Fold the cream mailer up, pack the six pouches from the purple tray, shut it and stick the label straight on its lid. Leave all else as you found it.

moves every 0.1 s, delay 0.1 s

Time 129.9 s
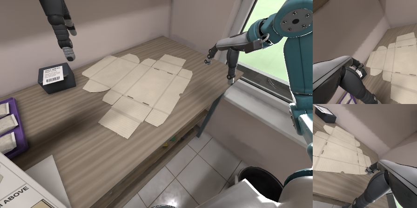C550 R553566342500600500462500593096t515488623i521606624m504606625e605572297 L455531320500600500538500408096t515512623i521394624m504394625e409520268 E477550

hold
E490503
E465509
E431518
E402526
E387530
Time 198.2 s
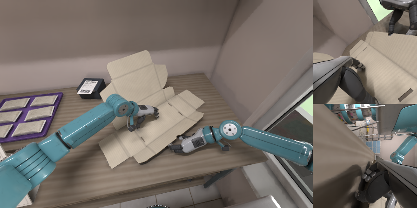C548 R523636316455573551420493440041t515520624i521576625m505575625e617581267 L490636343502600502421503439096t517513622i521395624m504393625e421585276 E489548

hold
Rt501499500 Lt500494501
Ri501502500 Lt499494501
hold
Rm499501500
Ri501501500 Lm499501501
hold
Ri501500501 Lt499494501
Rt501499501 Lm500501501
Lt498494501
Ri501500500m500501500
Rt502499500
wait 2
Ri501499500 Lm499502501
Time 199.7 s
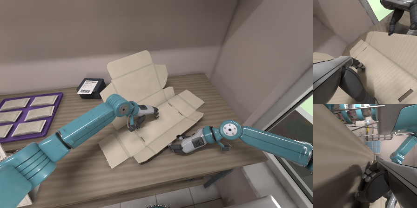C548 R523636316455573551420493440041t515519625i522575626m504574625e617581267 L490636343502600502421503439096t516513622i521395624m504393625e421585276 E489548

hold
Rt502500500i500499500m499501501 Lt497494501
Lm500502501
hold
Ri500499499
Rm499501500
hold
Ri500499500
Rt502501500 Lt497494501m500502501
hold
Rm500501499 Lt496493501
hold
Rt503501500
Ri500499501
hold
hold
Ri501500500 Lm500503501
Rm499502501 Lt496493501
Ri501501500
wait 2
Rm498501500 Lt495493501
Lm500503502
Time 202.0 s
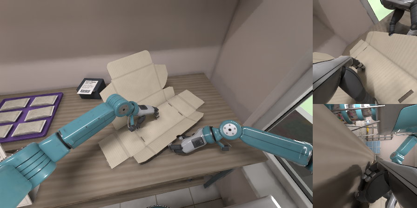C548 R523636316455573551420493440040t515519624i521574626m504575626e617581267 L490636343502600502421503438096t516513622i521395624m504393625e421585276 E489548

hold
R499495506497499498500i500501500
R498484514494498496500
R494475522493499495500t500501500
R489473523492500494500t498500500m500499500
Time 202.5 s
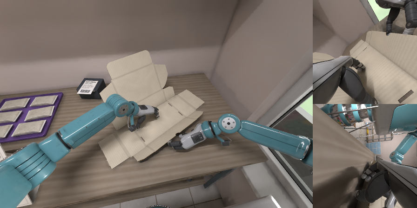C548 R523632319457577546422493438041t517519624i521575626m503577626e616580270 L491636343502600502421503438096t515512622i521395624m504394626e421585276 E489548

R484476524492501493500m500498500 Lm501503501
R481481527492501493500m500497500
R479488530493501494500m499498499
R478496530493501495500m499498499 Lt496494501
R480502527494501495500 Lm502503501
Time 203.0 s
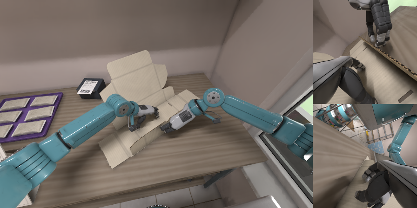C548 R515623331467588535421494439040t515520624i521575626m505575625e604581286 L490636343502600502422503438096t515512622i521395624m503393625e421585276 E489548

R483506523495501495500m499499500
R488506516
R494504508
R499502504500501500500m499501501 Lt496494501
Rm499502501
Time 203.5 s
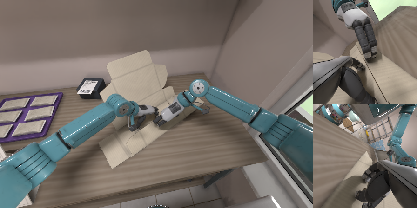C548 R509625338472591529420495440039t515520624i521575626m504573624e592582294 L490636343502600502422503438096t515512622i521395624m504394625e421585276 E489548

hold
Rm499502501
hold
hold
Rm500502501
hold
Rm500503501
hold
hold
R499502502
hold
Rm500504501 Lt497494501
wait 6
R513497486504500503500 Lm502503501
R526493470507500507500m499505502
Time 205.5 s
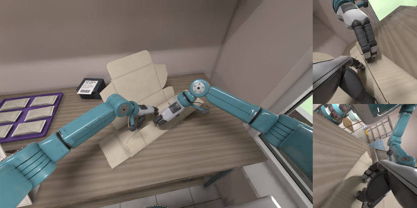C548 R509624337471591530420495440040t515519624i521575626m504574625e592582294 L491636343502600502422503438096t515512622i521395624m504394625e421585276 E489548

R535495466505500506500
R536497475501501504500m499501501 Lt496494501
R533495495494502499500m500498499
R529492512487503494500m501496499
R525489520483503492500m501497499
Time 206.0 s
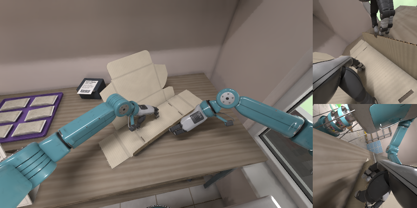C548 R527621326468589532419491442041t515519624i521575626m503577626e612577280 L490636343502600502422503438096t515512622i521395624m504393625e421585276 E489548

R524489521483503492500
R524489521484503492500
R524489521484503492500
R524489521484503492500 Lm501503502
R523491520485503492500
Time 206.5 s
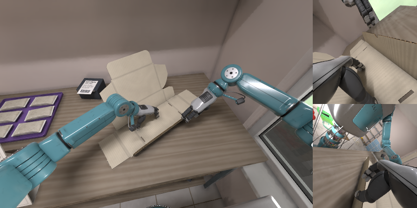C548 R541615336482598504414486451040t515519624i521575626m504575626e607572289 L490636343502600502422503438096t515512622i521395624m504394625e421585276 E489548

R514495512490502495500
R505499505 Lm501503501
Lt496494501
hold
hold
hold
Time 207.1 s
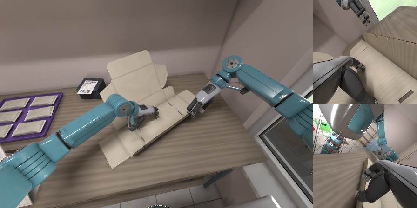C548 R546613339487599493412485454040t515519624i521575626m504575626e603570295 L490636343502600502422503438096t515512622i521395624m504394625e421585276 E489548

R499502502
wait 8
Lm500503501
hold
Lt496494501
hold
hold
Lm501503501
hold
hold
hold
hold
Lm502502501
hold
hold
hold
hold
hold
hold
Lm501503501
hold
hold
hold
hold
Lm501503502
hold
hold
hold
Lt497494501
hold
hold
hold
hold
Lm501502501
hold
hold
hold
Lm501503500
hold
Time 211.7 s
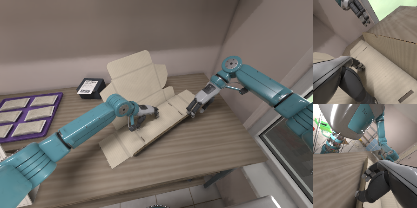C548 R546613339487599493412486454040t515519624i521575626m504575626e602570295 L490636343502600502422503438096t515512622i521395624m504394626e421585276 E489548

hold
hold
hold
Lm501503502
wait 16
Le499498501
Le496492505
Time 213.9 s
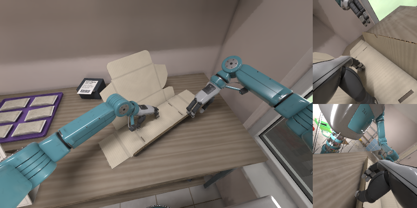C548 R546613339487599493412486454040t515519624i521575626m504575626e602570295 L490636343502600502422503438096t515512622i521395624m504394625e421585276 E489548

Le494488507
Le495487508
L498511498t498489504i500506502m501504501e495486507
L498493498499499501500t499483503i500513501m500508500e492485506
L499473497499497500500t500481502i500515501m500512500e489485505
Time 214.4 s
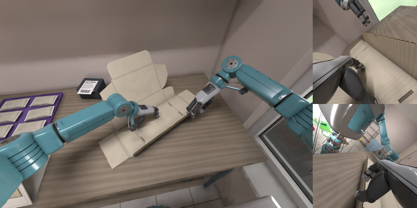C548 R546613339487599493412486454040t515519624i521575626m504575626e602570295 L491636343502600502422503438096t515512623i521396624m504394625e418577280 E489548

L503464496501492499500t501491500i500511500m500511500
L505470493502486499500i500511500m500512500
L506480492502483499500i500511500m500512500
L506485493502482498500t500500498i500504500m500512500
L506487493502482498500t500494499i500504500m500505500
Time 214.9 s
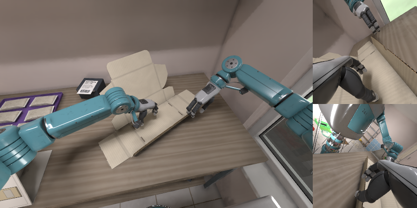C548 R546613339487599493412486454040t515519624i521575626m504575626e602570294 L492622340502600504435504424066t515496626i521417626m504412625e414573280 E489548

L506487492502482499500t500491499i500502500m500505500
L507487493503481499500t500498500i500504500m500502500
L507489492503481499500t501482498i500514498m500509498
L507490491502482499500t500497500i500500499m500501500e512500505
L507491491502482499500t500489499i500503500m500503500e514498506
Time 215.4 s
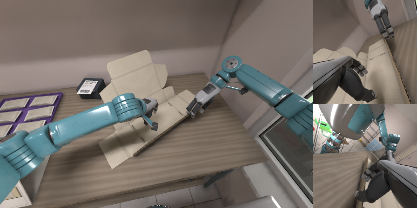C548 R546613339487599493412486454040t515519624i521575626m504575626e602570294 L495615336503599510465510407049t515487625i521425625m504422625e418577279 E489548

L508493491503482500500t499505501i500492501m500497501e519502504
L508495490502482500500t500504500e523506503
L509497490502482500500i500496500e525507503
L509498490502481500500e527507502
L509499489502481501500e529505501
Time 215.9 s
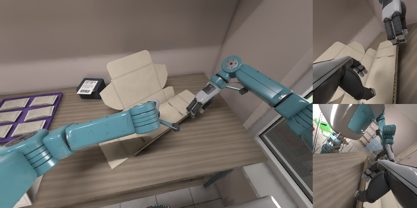C548 R546613339487599493412486454040t515519624i521575626m504575626e602570294 L499611331500599515498515401049t515485624i521421625m504421625e428579282 E489548

L510501488502482501500e529501502
L510502488502482501500e528496504
L510503489502482501500e528493504
L511503489502483501500e528491505
L513503487501484500500e527465517
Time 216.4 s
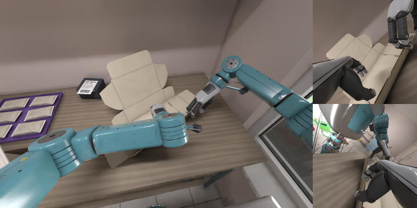C548 R546613339487599493412486454040t515519624i521575626m504575626e602570294 L504612325494598517531519407050t515486624i521421625m504421625e443579283 E489548

L510505488501483501500e528450521
L506506491502481502500e531457512
L503512494501485501500e524483501
L500520500500492500500e511508495
L497526503e501521492
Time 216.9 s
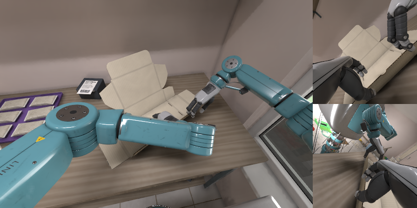C548 R546613339487599493412486454040t515519624i521575626m504575626e602570294 L508615320486597518558523422050t515486624i521421625m504421625e457562288 E489548

L496526505e498523491
L497517504e498516494
L499508501
hold
hold
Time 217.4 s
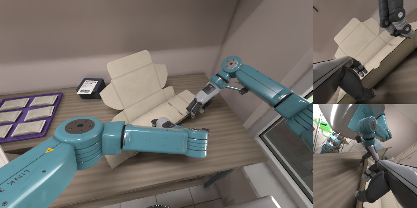C548 R546613339487599493412486454040t515519624i521575626m504575626e602570294 L507625321486598517559522423050t515486624i521421625m504421625e458571285 E489548

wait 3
L500499500
hold
L500500500500499500500
hold
hold
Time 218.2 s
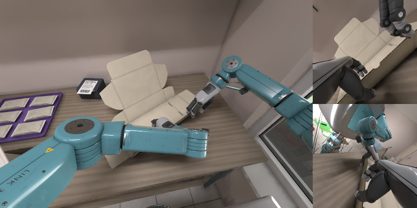C548 R546613339487599493412486454040t515519624i521575626m504575626e602570294 L507625321486598517560522423050t515486624i521421625m504421625e458571285 E489548

Lt500495500i500504500m500504500
Lt500494500i500505500m500505500
Li500505500m500505500
Lt500496500i500505500m500505500
Lt500497500i500505500m500505500
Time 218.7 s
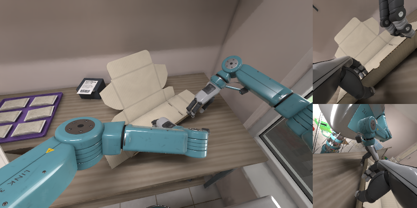C548 R546613339487599493412486454040t515519624i521575626m504575626e602570294 L507625321486598517560522423039t515481624i521426625m504426625e458571285 E489548

Lt500497500i500505500m500505500
Lt500497500i500505500m500505500
Lt500496500i500505500m500505500
Lt500496500i500505500m500505500
Lt500496500i500505500m500505500
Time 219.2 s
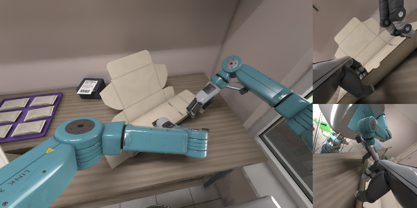C548 R546613339487599493412486454040t515519624i521575626m504575626e602570294 L507625321486598517560522423027t516476624i521434625m504434625e458571285 E489548

Lt499496500i500505500m500505500
Lt499496500i500505500m500505500
Lt500496500i500505500m500506500
Lt500496500i500505500m500506500
Lt500496500i500505500m500506500
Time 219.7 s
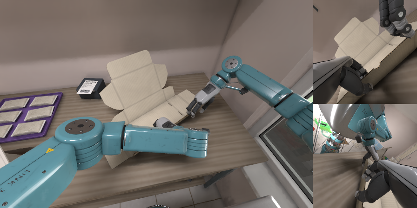C548 R546613339487599493412486454040t515519624i521575626m504575626e602570294 L507625321486598517560522423013t515470624i521441625m504442626e458571285 E489548

Lt500495500i500505500m500506500
Lt500495500i500506500
Lt500495500
Lt500495500
Lt501490497i499507497m500505498
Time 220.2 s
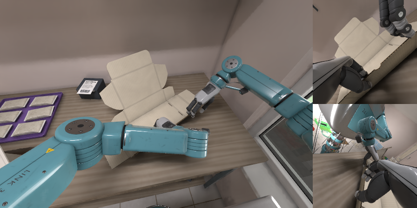C548 R546613339487599493412486454040t515519624i521575626m504575626e602570294 L507625321486598517560522423001t515465625i521448626m504448626e458571285 E489548

Lt503476490i498516492m501510495
Lt505465480i498524486m501514491
L499500499500501500500t505464480
L498499496500503499500t504463479i495523487m500514492
L497499493500505499500t505463480e489505500
L497499491499506499500e486507499
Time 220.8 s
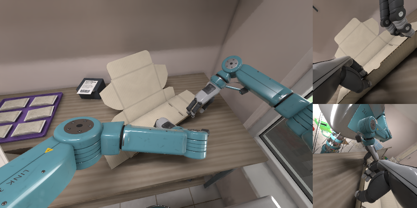C548 R546613339487599493412486454040t515519624i521575626m504575626e602570294 L506625320487598518559522422000t515462624i521451625m505450625e456571285 E489548

L496499490498507499500e485508498
L496499489497508498500e483509497
L495500488497509498500e481512496
L495500488497510499500e481511496
L495500488497510499500
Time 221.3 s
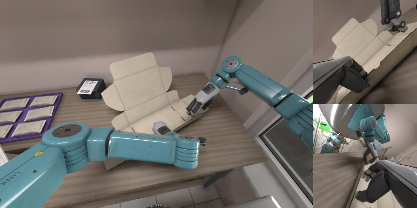C548 R546613339487599493412486454040t515519624i521575626m504575626e602570294 L504625315492598516548518414000t515462624i521450625m505451625e448576284 E489548

L494500488497510499500
L494500487497510499500
L495500488497510499500
L495500489497510499500
L495500490496509499500
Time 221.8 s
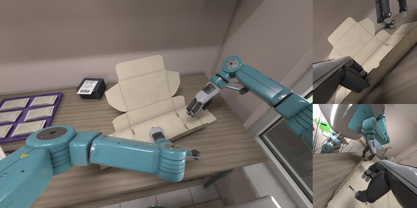C548 R546613339487599493412486454040t515519624i521575626m504575626e602570294 L502625308496599512530513406000t516462624i521450625m505451625e438577284 E489548

L495500491496509499500
L496500492497508499500
L497501492498507500500
L497501493498506500500
L497500495498505500500t504463480i498525487m500512494
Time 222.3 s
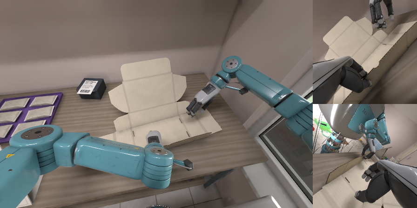C548 R546613339487599493412486454040t515519624i521575626m504575626e602570294 L499625303499600508516508402000t516462624i521450625m505452625e431576284 E489548

hold
L500500500499501500500
hold
L500500500
hold
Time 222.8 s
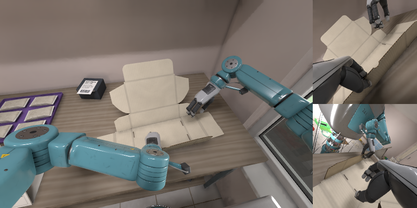C548 R546613339487599493412486454040t515519624i521575626m504575626e602570294 L499625302499600506511506401000t516462624i521450625m505452625e429576283 E489548

L500500500500501500500
L500501502500504500500
L499501503500507500500e492492503
L499501504500508500500
L499501504500507500500
L499501502499504500500
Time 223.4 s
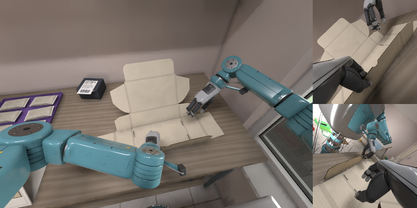C548 R546613339487599493412486454040t515519624i521575626m504575626e602570294 L498625303500600506503506400000t516462624i521450625m505453625e426573284 E489548

L500501501499502500500
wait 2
Lt501474489i499517492m500506496
Lt500494498i500504498m500502499
Lt500501500i500499500m500499500
Lt500501500i501499500m500499500
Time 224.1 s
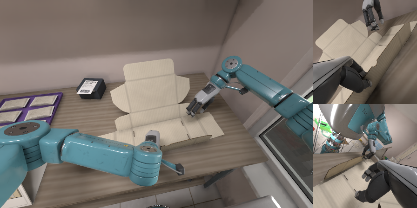C548 R546613339487599493412486454040t515519624i521575626m504575626e602570294 L498625303500600506499506400000t517463624i520449626m505453625e425573284 E489548

Lt500501500i500498500m500498500
Lt500501500i500498500m500497500
Lt500506499i500491499m500490500
Lt499512500i500486500m500486500
Lt498517499i500483500m500481500
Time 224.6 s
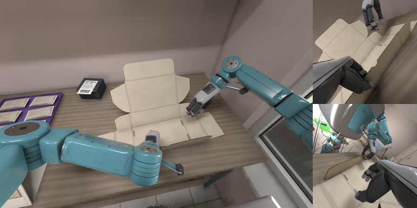C548 R546613339487599493412486454040t515519624i521575626m504575626e602570294 L498625303500600505499505400003t517466624i521447626m505450625e425573284 E489548

Lt499517500i500483500m500484500
Lt499516500i500483500m500482500
Li500486500m499485500
Lt500505500
Lt500501500
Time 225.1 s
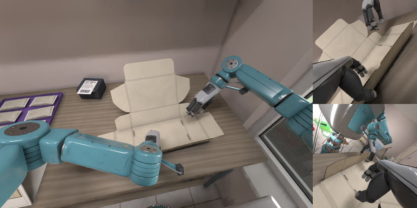C548 R546613339487599493412486454040t515519624i521575626m504575626e602570294 L498625303500600505499505400055t515490624i521419625m505421625e425573284 E489548

Lm500498500
hold
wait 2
L500496500
L500485500
L500475501500501500500
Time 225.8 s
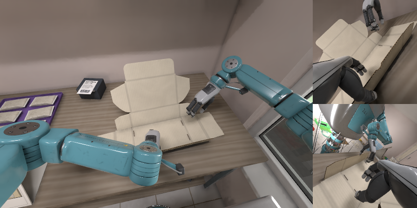C548 R546613339487599493412486454040t515519624i521575626m504575626e602570294 L498624303500600505499505400061t515491624i521415625m504416625e425572284 E489548

L500470502500504500500
L500472504500508500500e493480506
L500480508500512500500
L500489510499516501500
L500495511499518501500
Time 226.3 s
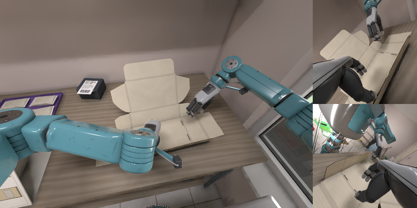C548 R546613339487599493412486454040t515519624i521575626m504575626e602570294 L498611306501600505484505401061t515491624i521415625m504416625e422565287 E489548

L500497512500518500500
L500499511500518500500
L500500510500518500500
L499502510500518500500e486489497
L499504510500518500500
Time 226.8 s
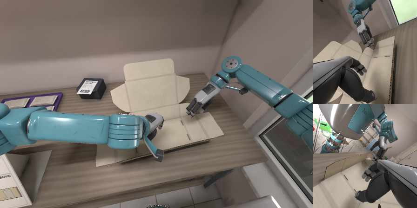C548 R546613339487599493412486454040t515519624i521575626m504575626e602570294 L499610312501600504452504412061t515491624i521415625m504416625e413559286 E489548

L498505509500518501500
L498506508500518501500
L498508508500518501500
L498508509500518501500
L498509508501518501500
